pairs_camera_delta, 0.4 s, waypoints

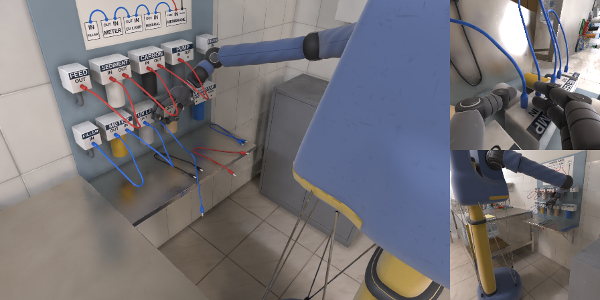R -283 -134 1316, -67 75 -1, -41 -38 -83, 28, tips 0 -26 177, 15 24 178, -15 24 178. Base. Camera 1644, 4 -82 -57

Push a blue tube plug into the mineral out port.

position x=+2 y=-1 z=+0 grip=-1 thumb thumb_x=+0 thumb_y=+0 thumb_z=+0 index index_x=+0 index_y=+0 index_z=+0 middle middle_x=+0 middle_y=+0 middle_z=+0 | base forward=+0 left=+0 turn_left=+0.0
